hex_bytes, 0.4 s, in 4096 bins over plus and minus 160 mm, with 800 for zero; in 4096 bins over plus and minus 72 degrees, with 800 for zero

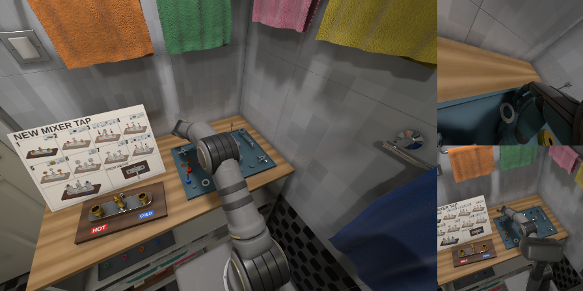R -90 618 636, 0 100 0, 58 0 81, 28, tips 13 12 90, 13 67 91, 5 37 63. Base. Camera 624, 0 69 72, 100 0 0

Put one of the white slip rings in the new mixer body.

8067EE7FC800800800BBE8088327FA8047C37FC800800800800800800
